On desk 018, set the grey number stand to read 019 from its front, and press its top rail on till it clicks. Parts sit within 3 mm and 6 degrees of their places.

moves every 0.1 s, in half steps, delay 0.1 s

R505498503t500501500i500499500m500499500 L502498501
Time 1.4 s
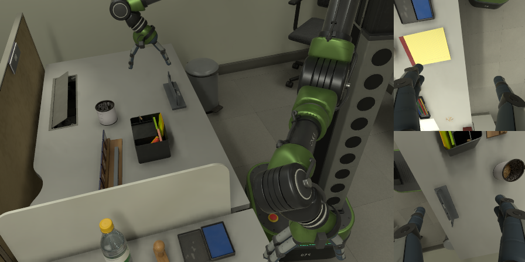C541 R444669548500600500400500496126t500425646i512574647m488574647e506583564 L547669341500600500600500504126t500575645i512426647m488426647e567612418

R502498501499498502500t500509500i500491500m500491500 L511500503498498501500
R498496501495494505500t500512500i500488500m500488500 L524504506499494502500
R491498496490486509500t500511499i500489499m500489499 L547514514495490504500
R482498495485478512500t500510499i500490499m500490499 L572520520493484504500
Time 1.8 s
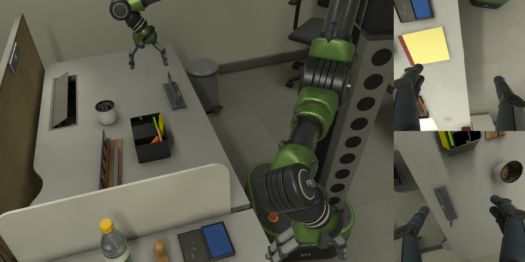C541 R443669547498600498400498492107t500437646i512562647m488562647e507584564 L550670341499600499600501507126t500575645i512426647m488426647e570614420

R470498489480468518500t500511500i500489500m500489500 L593528531491478505500
R463498487475460521500t500512500i500488500m500488500 L609532541489474507500
R458496484474452526500t500512500i500488500m500488500 L612536555488472508500
R459492486474448528500t500512500i500488500m500488500 L613536565488472508500
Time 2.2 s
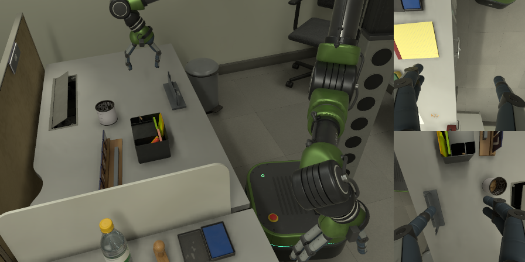C541 R436669545489598483405484472080t500451645i512548647m488548647e507584565 L567676347496600493598506521126t500575645i512426647m488426647e579622430

R461490488476446527500t500512500i500488500m500488500 L605536575489470505500
R464488491480444526500t500512500i500488500m500488500 L598536585489470505500
R467488492482442526500t500512500i500488500m500488500 L586538597491470505500
R471486493485442527500t500512500i500488500m500488500 L574540604493472506500
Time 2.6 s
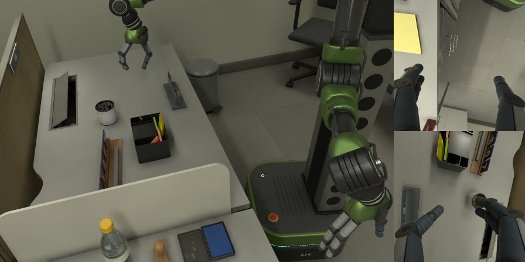C541 R429667542483592466422466447051t500465646i512534647m488534647e507585566 L584682361494599485592511537126t500575645i512426647m488426647e588629447

R474486497486442526500t500512500i500488500m500488500 L557546611497474505500
R479488499490440523500t500512500i500488500m500488500 L540552616500476506500
R482486503494440522500t500502500i500499500m500499500 L519560615504480505500
R483486507496438522500t500514495i500489497m500489497 L499566612505486505500
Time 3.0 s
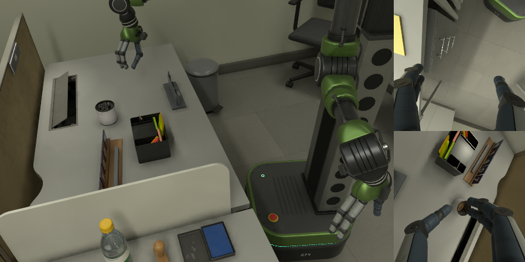C541 R425665541484587454451452427026t500478646i512521647m488521647e508586568 L591691379493598483585515550126t500575645i512426647m488426647e592632466

R487488512498438523500t500505500i500495500m500495500 L481572607509492504500
R488486516500438523500 L468576602513496503500
R491488519504438522500t500506498i500494498m500494498 L460578598515500502500
R492488523508438521500t500524488i500480492m500480492 L455580593517504502500
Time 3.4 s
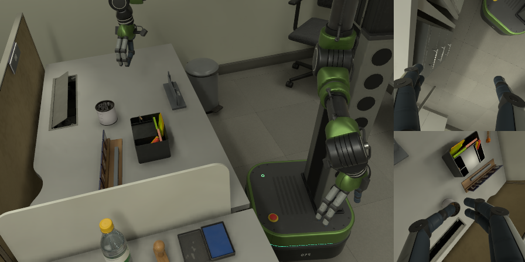C541 R422663543491585449487448416013t500485644i512515646m488515646e509588569 L587704397492599489583513554126t500575645i512426647m488426647e594632477

R493492527509440518500t500498501i500501501m500501501 L454580591518508499500
R491492529511440518500 L452580592520510497500
R492492533515440517500 L455580593520514497500
R492490538517438518500i500504501m500504501 L455578595519516495500
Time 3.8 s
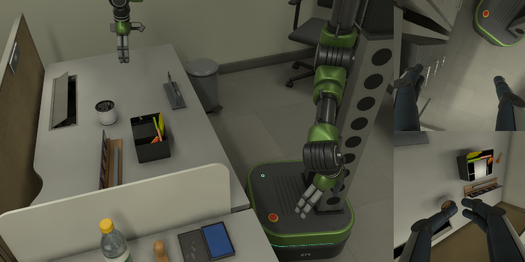C541 R421662548500588452523454414013t500485645i512515646m488515646e509589570 L578718413494600501586505550126t500575645i512426647m488426647e596631480

R491490542519440518500 L461576600519518493500
R490490546521440517500 L466574603518520491500
R489490551525442514500 L473570607518524489500
R486490554526442514500 L480568611517526487500
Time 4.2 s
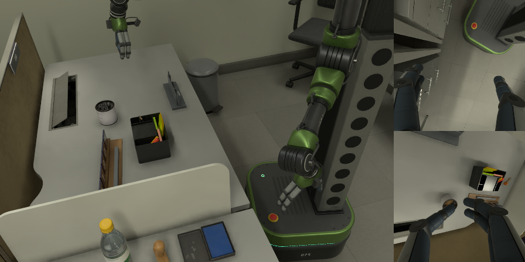C541 R419661555507593465556467424015t500483645i512516647m488516647e510591572 L572731430500599512592495540126t500575645i512426647m488426647e597632478

R484488556528444513500 L490564615514530484500
R482486557531446514500 L501560618510532483500
R482486555530450512500 L515550618504536484500
R482484548528456511500 L528540617497540488500
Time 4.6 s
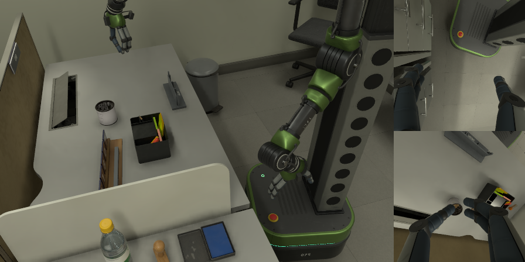C541 R415659565508598484580484442015t500483645i512516647m488516647e511592573 L571741450513598516596484521126t500575645i512426647m488426647e599632475

R486486539523466508500 L530518604489538499500
R491490529516476506500 L525490584483532513500
R497492519511486503500 L510456561483522529500
L497422542486512541500
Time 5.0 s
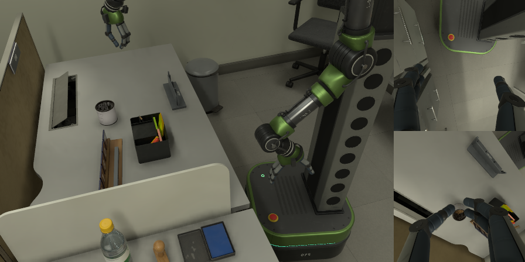C541 R413658571506600496589493455015t500483645i512516647m488516647e511593573 L575742465512599505599488503126t500575645i512426647m488426647e613630475

L485400527491502544500
L480392518495496541500
L480404510496496532500
L485424506498496523500
